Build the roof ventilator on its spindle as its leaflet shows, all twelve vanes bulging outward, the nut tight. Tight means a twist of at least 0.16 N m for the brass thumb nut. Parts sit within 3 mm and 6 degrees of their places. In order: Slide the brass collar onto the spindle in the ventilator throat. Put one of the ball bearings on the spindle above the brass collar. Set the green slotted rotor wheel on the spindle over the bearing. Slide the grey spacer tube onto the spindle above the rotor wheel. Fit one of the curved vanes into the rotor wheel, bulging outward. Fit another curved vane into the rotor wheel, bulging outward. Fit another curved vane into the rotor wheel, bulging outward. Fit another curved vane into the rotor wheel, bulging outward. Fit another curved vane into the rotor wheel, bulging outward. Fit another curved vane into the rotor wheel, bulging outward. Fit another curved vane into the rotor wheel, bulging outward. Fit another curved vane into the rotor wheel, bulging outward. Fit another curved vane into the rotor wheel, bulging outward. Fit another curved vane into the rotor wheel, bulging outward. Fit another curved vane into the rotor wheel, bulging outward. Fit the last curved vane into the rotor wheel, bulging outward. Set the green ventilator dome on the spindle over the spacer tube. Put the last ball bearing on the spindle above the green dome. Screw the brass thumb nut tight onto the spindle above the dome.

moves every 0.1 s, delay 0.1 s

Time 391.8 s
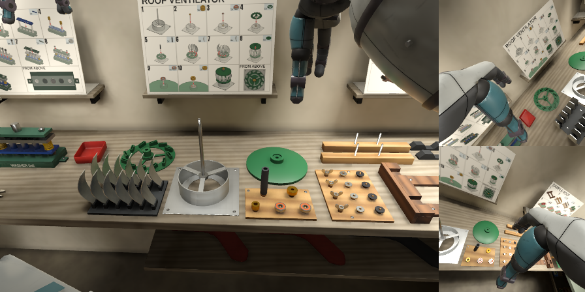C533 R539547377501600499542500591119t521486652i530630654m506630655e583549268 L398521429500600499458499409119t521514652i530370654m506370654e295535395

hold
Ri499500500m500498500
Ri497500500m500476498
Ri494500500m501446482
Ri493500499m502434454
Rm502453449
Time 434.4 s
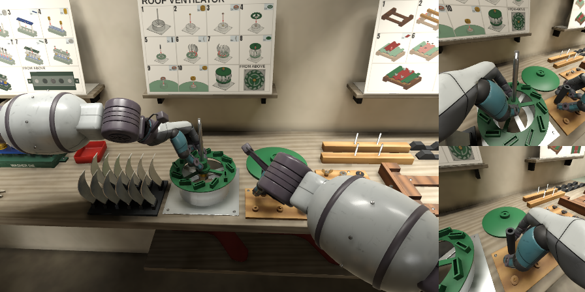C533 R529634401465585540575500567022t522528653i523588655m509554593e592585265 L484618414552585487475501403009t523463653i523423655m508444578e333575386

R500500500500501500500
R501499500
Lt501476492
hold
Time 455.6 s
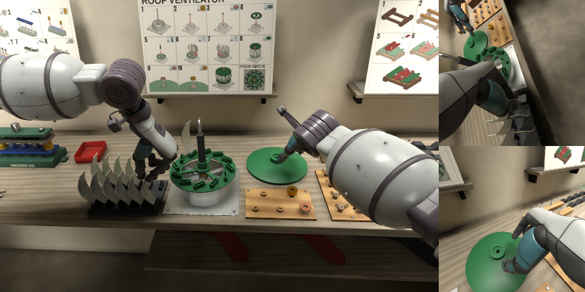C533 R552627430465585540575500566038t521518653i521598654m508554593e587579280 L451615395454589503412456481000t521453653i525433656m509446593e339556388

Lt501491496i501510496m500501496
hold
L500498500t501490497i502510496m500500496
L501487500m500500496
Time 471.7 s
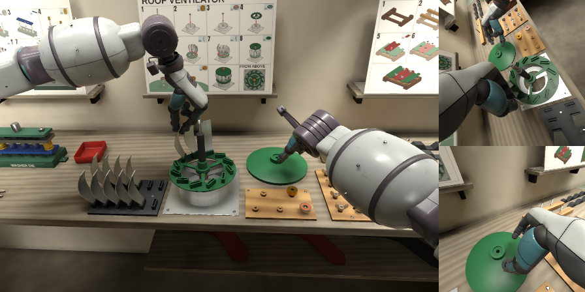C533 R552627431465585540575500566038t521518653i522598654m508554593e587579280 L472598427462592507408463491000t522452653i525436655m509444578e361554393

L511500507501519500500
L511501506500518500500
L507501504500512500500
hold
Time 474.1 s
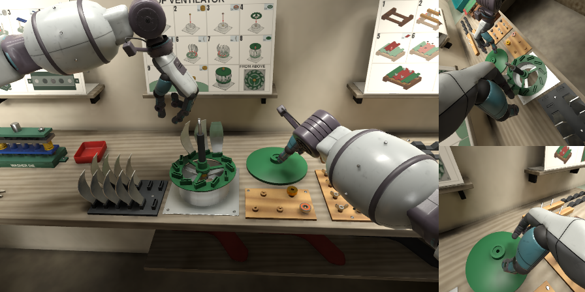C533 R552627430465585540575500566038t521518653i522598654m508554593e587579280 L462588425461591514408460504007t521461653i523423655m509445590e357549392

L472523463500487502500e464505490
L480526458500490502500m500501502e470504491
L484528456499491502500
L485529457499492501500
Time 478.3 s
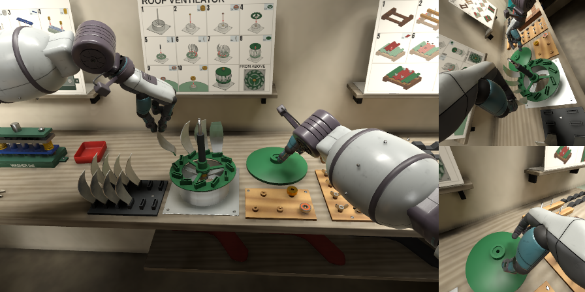C533 R552627430465585540575500566038t521518653i521598654m508554593e587578280 L458592418487597520406495467000t521453653i525437655m509444578e328556383

L503503501499499500500
L505504501498499501500
L505503502498499501500
L505503502499498500500
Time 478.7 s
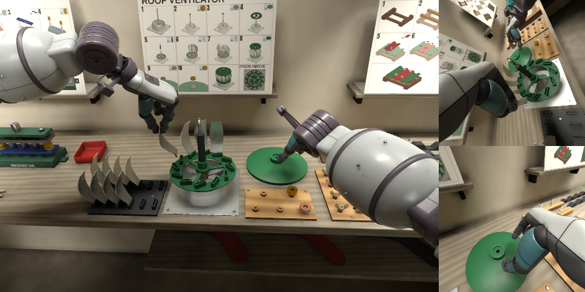C533 R552627430465585540575500566038t521518653i522598654m508554593e587578280 L459593419486597518406493465000t521453653i525437655m509444578e330556384

L505503501499498500500
L505503501
L504504501499499500500
L502505500
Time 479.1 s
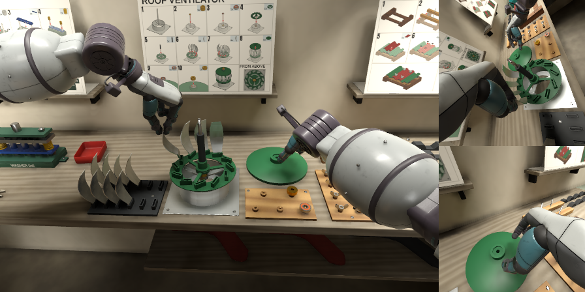C533 R552627430465585540575500566038t521518653i522598654m508554593e587578280 L461595419486598517407493463000t521453653i525437655m509444578e332556385

L502504500499500502500
L505502500500501504500
L508500499500501506500
L508499499500500507500
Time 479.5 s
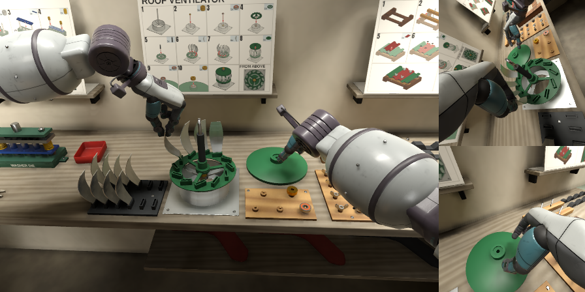C533 R552627431465585540575500566038t521518653i522598654m508554593e587578280 L462596419482597516407489464000t521453653i525437655m509444578e335556386

Re500500501 L507499500499500507500e518489505
L507499500499500506500
L507499500499500506500
L507499500499500506500
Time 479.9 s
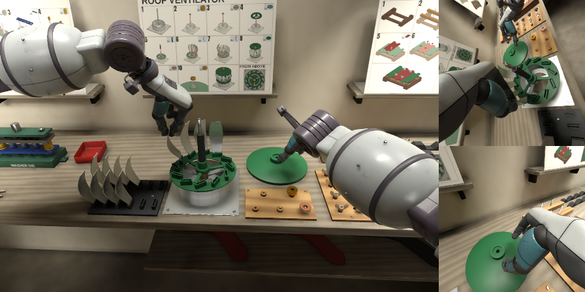C533 R552627430465585540575500566038t521518653i522598654m508554593e587578280 L465596419473595515409480464000t521453653i525437655m509444578e342553388

L507500501498500507500
L506500502497501506500
L506501504495501504500
L504501506494501504500
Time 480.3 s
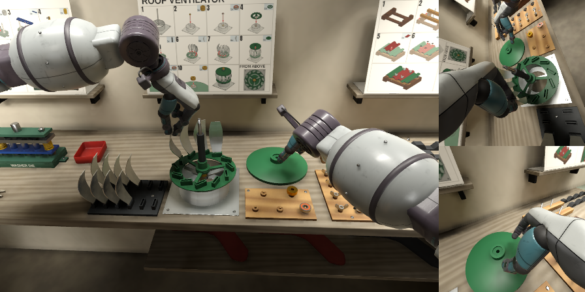C533 R552627430465585540575500566038t521518653i522598654m508554593e587578280 L467596419465593512411471466000t521453653i525437655m509444578e350550390

L503502506494500503500
L502502506494500502500
L501503507494500501500
L502503507495500501500
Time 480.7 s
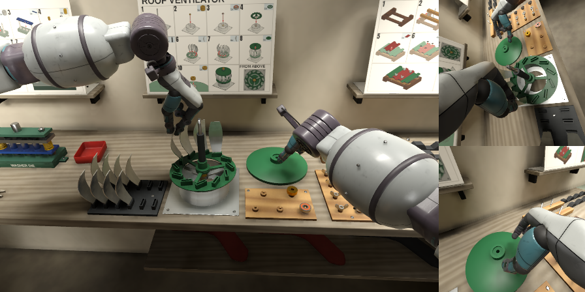C533 R552627431465585540575500566038t521518653i522598654m508554593e587578280 L468596421462592503412465469000t521453653i525437655m509444578e355551392

L501503506496500501500
L501503505496500501500
L500503505496500501500
hold
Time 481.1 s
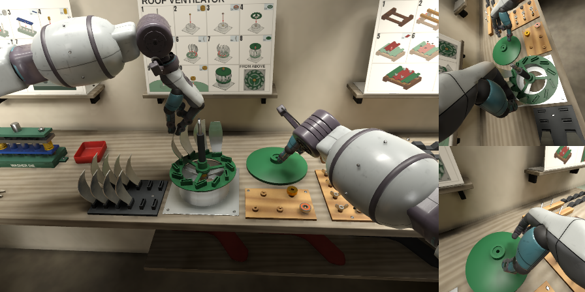C533 R552627430465585540575500566038t521518653i522598654m508554593e587578280 L469598424461592497412462471000t521453653i525437655m509444578e357552392

L500501501
hold
hold
L504501504500508500500e506499501
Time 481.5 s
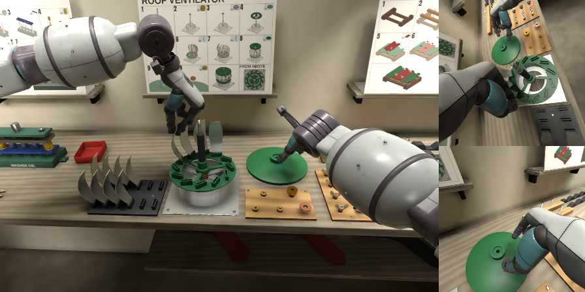C533 R552627430465585540575500566038t521518653i522598654m508554593e587578280 L469598424460592496412461472000t521453653i525437655m509444578e358553393

L507502508500515500500t503488497i501507498e510500502
L509502510500519500500
L509502509500519500500
L510501508500519500500
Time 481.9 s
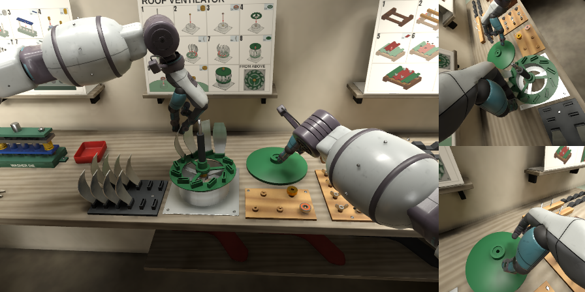C533 R552627430465585540575500566038t521518653i521598654m508554593e587578280 L471599427461592505408461491000t521452653i525436655m509444578e361553393

L511501507500519500500
L511501507500519500500
L511501505500517500500e515500502
L507501503500511500500
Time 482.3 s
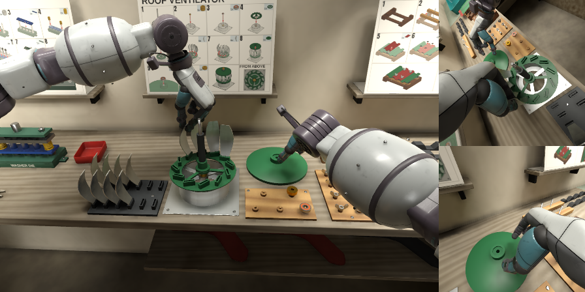C533 R552627430465585540575500566038t521518653i522598654m508554593e587578280 L476599431463592515409461516000t522452653i525435655m509444578e367555395

hold
hold
hold
L502501501500503500500t502492497i501507498
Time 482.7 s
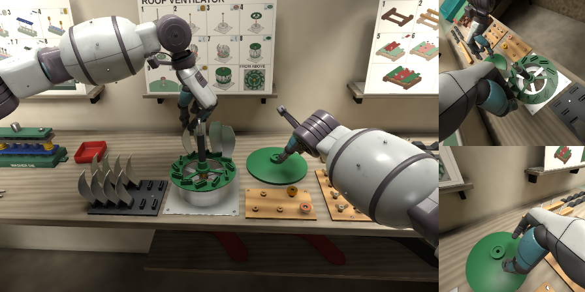C533 R552627430465585540575500566038t521518653i521598654m508554593e587578280 L477599431464592517410461522000t522452653i525435655m509444578e370555395

L504501502500505500500t500497499i500502499
L503501502500504500500t500501500i500499500
hold
Lt500499500
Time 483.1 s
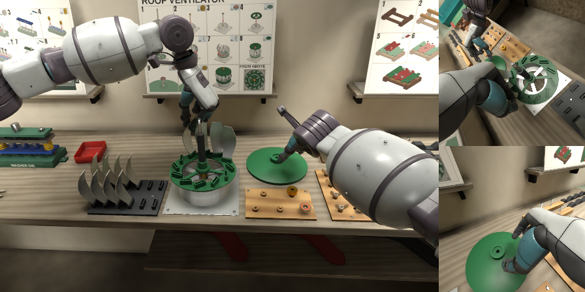C533 R552627430465585540575500566038t521518653i522598654m508554593e587578280 L478599432465592519412461526000t521455654i525437655m509444578e371555395

L500500500t500499499i499496501
Lt501501499i499494501
L501498500t501505499i498486500m500501504
L503486499t501510500i498481499m500501507
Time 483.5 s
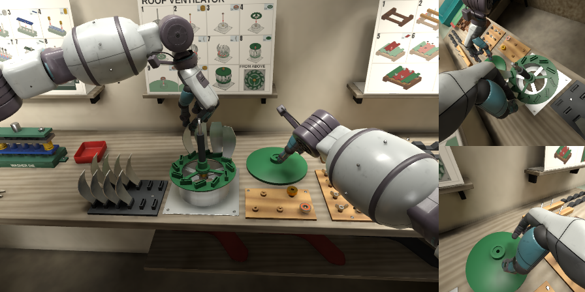C533 R552627430465585540575500566038t521518653i522598654m508554593e587578280 L478599432465592519412461526000t521456653i525435655m509444578e371555395

L503474496501499500500t500507500i498487499m500499509
L489472492501494501500t500502500i500496500m500500508
L471479489501489502500t500498500m500501506e471486494
L454489489501484502500t500497500i501503500m500501505e455491492
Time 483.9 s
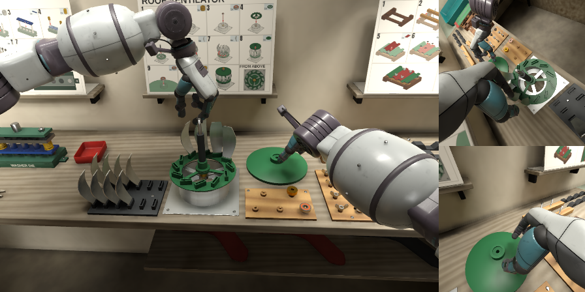C533 R552627430465585540575500566038t521518653i521598654m508554593e587578280 L476590429463591518411460521010t522463653i523421655m509445589e371552395

L446500487501482502500i500502500e448497490
L446512485501482501500e445504488
L451523482501484502500e448509487
L458532481500485502500e454513487
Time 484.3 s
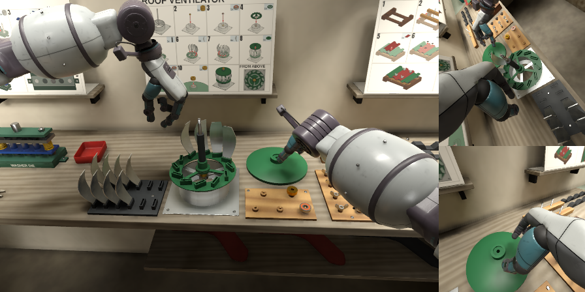C533 R552627430465585540575500566038t521518653i522598654m508554593e587578280 L454591424458590510409458497006t522461653i524423655m509446592e350550390

L463536481500487502500e459514487
L468540484500490501500e465517489
L474537490500493501500e473516490
L482532495e482512493
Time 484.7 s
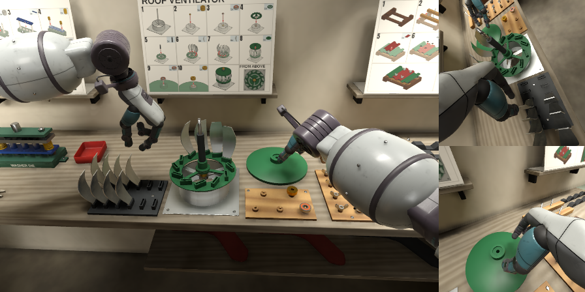C533 R552627430465585540575500566038t521518653i521598654m508554593e587578280 L439606416455589504412457482006t522461653i524423655m509446592e333556385

L489526498
L495514500500500500500
hold
hold
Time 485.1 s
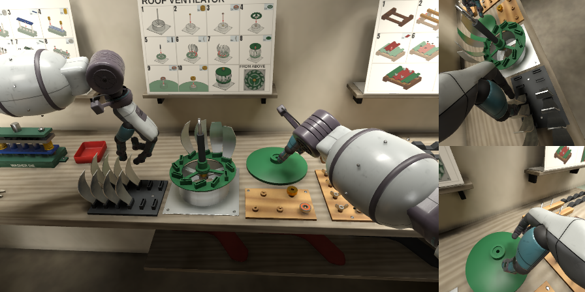C533 R552627431465585540575500566038t521518653i521598654m508554593e587578280 L435615415455589503412456480006t522461653i524423655m509446592e327560383

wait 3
Lt500498500i500503500
Lt500497500i501505500
Lt500497500i501505500
Lt500497500i501505500
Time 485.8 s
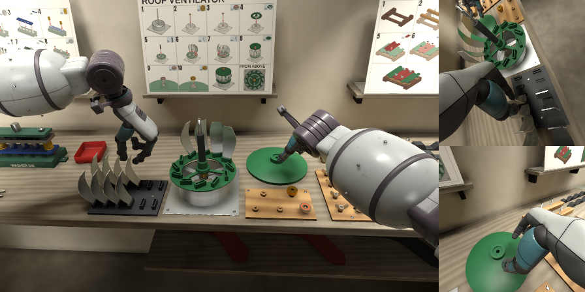C533 R552627430465585540575500566038t521518653i522598654m508554593e587578280 L435615415455589503412456480002t522459653i524427655m509446592e327560383

Lt499497500i500505500
Lt499497500i500505500
Lt500496500i501505500
Lt500496500
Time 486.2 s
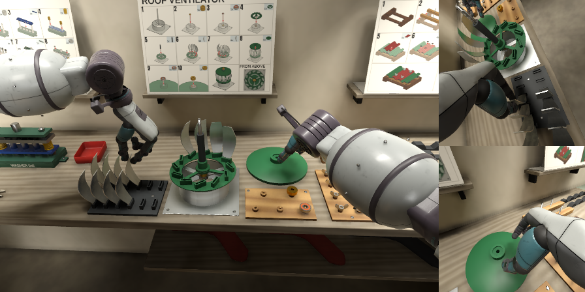C533 R552627430465585540575500566038t521518653i522598654m508554593e587578280 L435615415455589503412456480000t521455653i525432655m509446592e327560383

L500493500t500496500
L501481500t500499500i500503499
L503466500t501496498i501508497m500500498
L507454500501499499500t501492497i501511496m500501496e507481501
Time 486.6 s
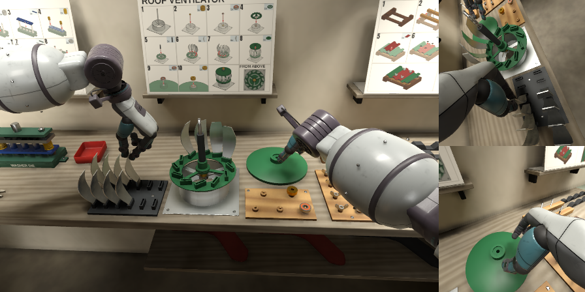C533 R552627431465585540575500566038t521518653i522598654m508554593e587578280 L435610415455589503412456480000t521453653i525434655m509446592e328559383

L511453501502498496500t501490497e506480500
L516463502505497490500t501490497m500500496
L518478504507497486500m500500496
L518487505508497484500m500500496
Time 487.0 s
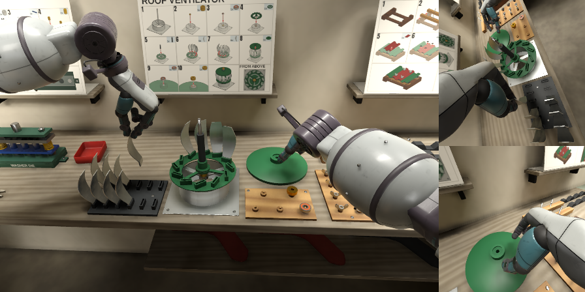C533 R552627430465585540575500566038t521518653i522598654m508554593e587578280 L441593416463593506409466476000t521452653i525436655m509446587e329553383

L519494505508496484500m500500496
L523497504508496484500
L526501502508497488500m500500496
L526505500507498493500
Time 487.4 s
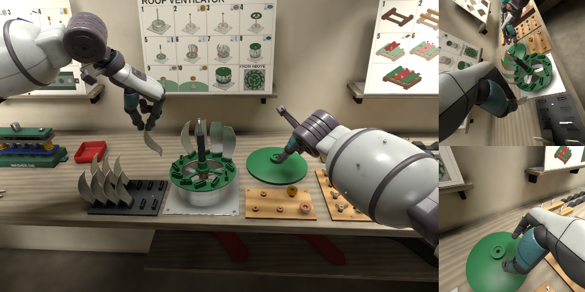C533 R552627430465585540575500566038t521518653i521598654m508554593e587578280 L451590418483597515406489468000t521452653i525436655m509446583e325556382

L520507499504499497500e508499504
L510504499m500499498e504498502
L502500500501500499500
hold
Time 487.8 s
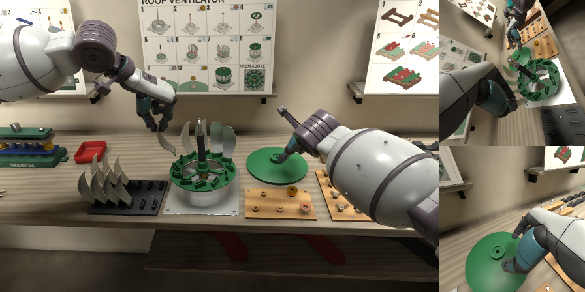C533 R552627431465585540575500566038t521518653i522598654m508554593e587578280 L458592418487597520406494466000t521452653i525436655m509446579e329556383

hold
hold
L501501500
L502502500
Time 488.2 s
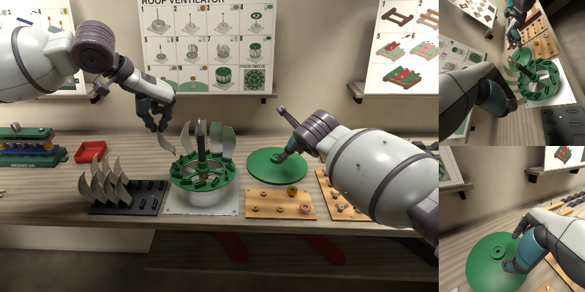C533 R552627431465585540575500566038t521518653i522598654m508554593e587578280 L457592418487597520406495466000t521452653i525436655m509445579e328556383

L504503500499499501500
L505503501
L506503501499499501500
L505503501
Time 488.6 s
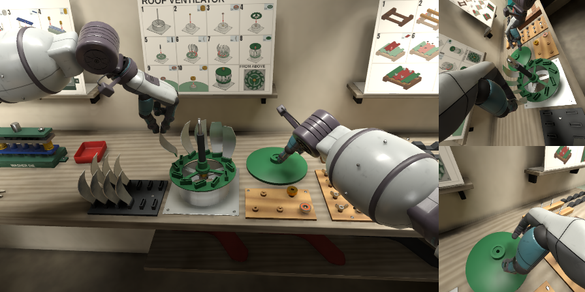C533 R552627430465585540575500566038t521518653i522598654m508554593e587578280 L459593419486597519406493466000t521452653i525436655m509445579e330556384

L505503501499499501500
L505503501
L505503501499500500500
L503504500499500500500
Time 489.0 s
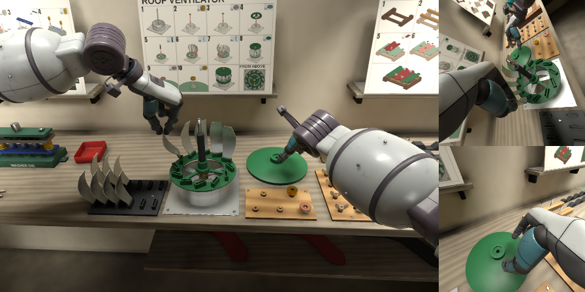C533 R552627430465585540575500566038t521518653i521598654m508554593e587578280 L461595419485597518407492465000t521452653i525436655m509445579e333556385

L502504500500500501500
L504503499500500504500
L507501499500500506500
L508499500499500506500
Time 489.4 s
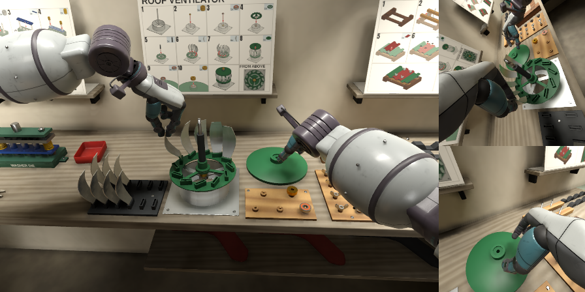C533 R552627431465585540575500566038t521518653i522598654m508554593e587578280 L462596419482597517407488465000t521452653i525436655m509445579e335556386

L508499500499500506500
L507499500499500507500
L507499500499500507500
L507499500499501506500
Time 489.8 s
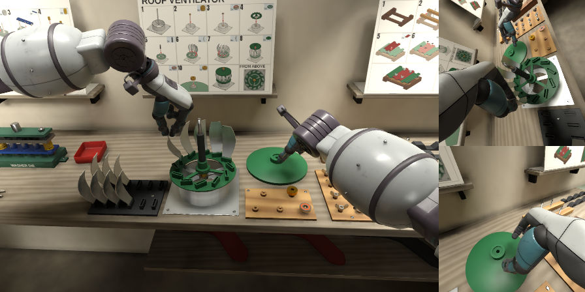C533 R552627431465585540575500566038t521518653i521598654m508554593e587578280 L465596419473595515409479465000t521452653i525436655m509445579e343553389

L507499500499501506500
L506500502498500506500
L506500504495500505500
L505501506494501504500e514496503
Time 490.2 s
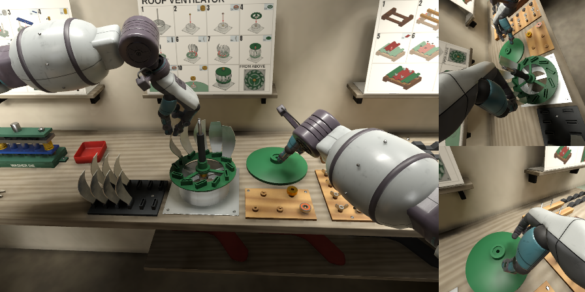C533 R552627430465585540575500566038t521518653i522598654m508554593e587578280 L467596419465593513410471466000t521452653i525436655m509445579e350551391

L504502506494501503500e511496502
L502502506494500502500
L501503506494500501500
L501502507495500501500
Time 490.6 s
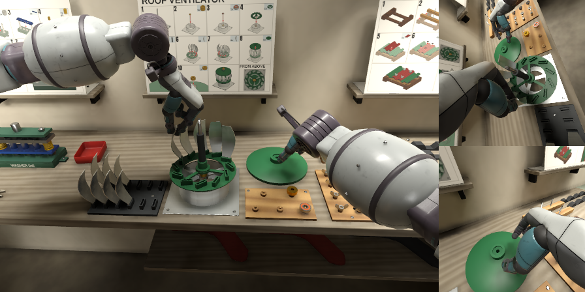C533 R552627430465585540575500566038t521518653i522598654m508554593e587578280 L469596421461592505411464470000t521452653i525436655m509445579e355550392

L501504506495500501500
L501504506496500501500
L500504505496500501500
hold
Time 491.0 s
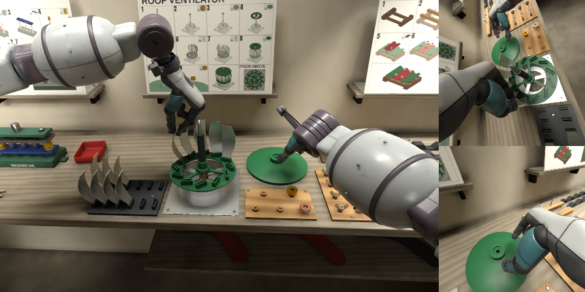C533 R552627431465585540575500566038t521518653i522598654m508554593e587578280 L469598423460592499412461473000t521452653i525436655m509445579e358552392

hold
hold
hold
hold
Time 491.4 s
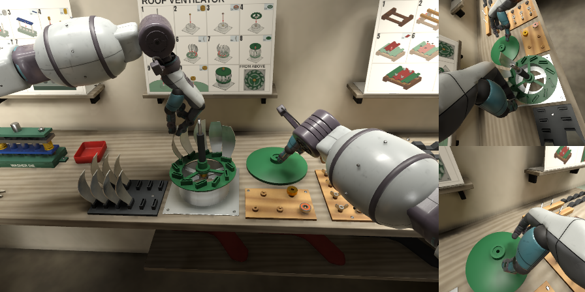C533 R552627430465585540575500566038t521518653i522598654m508554593e587578280 L469598424460592497412461473000t521452653i525436655m509445579e358552393

L504501505500508500500
L507502509500515500500
L509503510500519500500
L509502509500519500500
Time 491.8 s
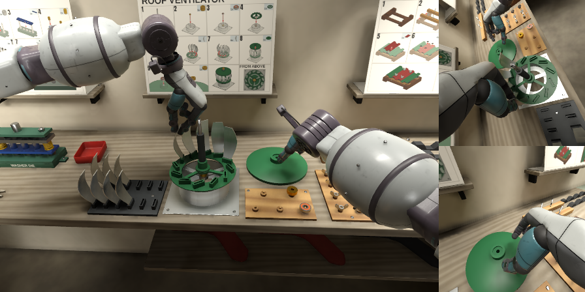C533 R552627430465585540575500566038t521518653i522598654m508554593e587578280 L471598426460592503409461485000t521452653i525436655m509445579e360553393

L510501507500519500500e513500502
L511501507500519500500e514500502
L511500506500519500500
L510502505500517501500
